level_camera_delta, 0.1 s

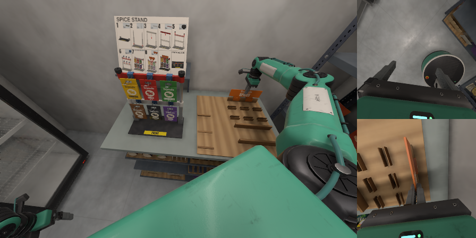R 496 528 725, 0 100 0, 10 0 100, 3. L -520 664 -7, 0 100 0, 90 0 43, 110. Base. Head -26 49. Camera 1488, 0 75 66, 100 0 0

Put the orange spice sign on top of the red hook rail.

R500483500500500500497 B500500500 E501500
